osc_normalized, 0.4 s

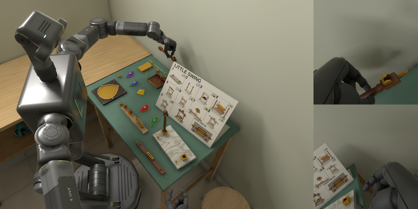R 423 -340 149, 11 94 -31, 99 -11 2, 15, tips 15 26 124, 15 68 125, 7 44 74, -10 40 66, -22 39 60. L 533 469 203, 2 -8 -100, -91 -42 2, 3, tips 15 -33 124, 16 -56 125, 6 -45 63, -10 -43 56, -22 -42 51. Base. Camera 297 -648 1110, 9 63 -77, 99 -13 0

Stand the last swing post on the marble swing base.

[0.000, 0.000, 0.000, 0.000, 0.000, 0.000, 0.68, 0.000, 0.000, 0.000, 0.000, 0.000, 0.000, 0.000, 0.000, 0.000, 0.000, 0.000, 0.000, 0.000, 0.000, 0.000, -0.119, -0.216, 0.542, -0.181, -0.059, -0.173, 1.00, 0.000, 0.000, 0.000, 0.000, 0.000, 0.000, 0.000, 0.000, 0.000, 0.000, 0.000, 0.000, 0.000, 0.000, 0.000, 0.000, 0.000, 0.000]
